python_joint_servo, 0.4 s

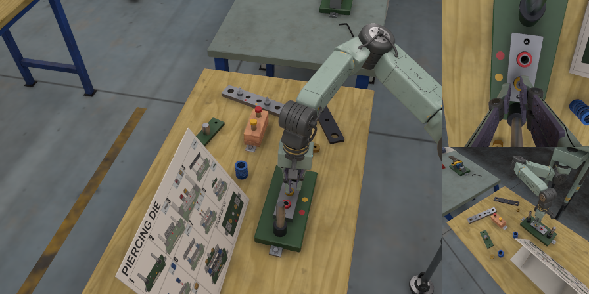R joints 45 107 -81 116 -71 90 -23, 633 118 86, 0 0 -100, 99 10 0, 14. Torso joints 590. Base. Camera 520 863 1048, 26 -63 -73, -95 -30 -8
arm.servo_j([0.781, 1.868, -1.413, 2.028, -1.238, 1.575, -0.404])
arm.gripper.move(0.014)
torso.move(0.590)
base.move(0.000, 0.000, 0.000)

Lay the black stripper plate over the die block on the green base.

arm.servo_j([1.029, 1.857, -1.261, 2.206, -1.160, 1.643, -0.521])
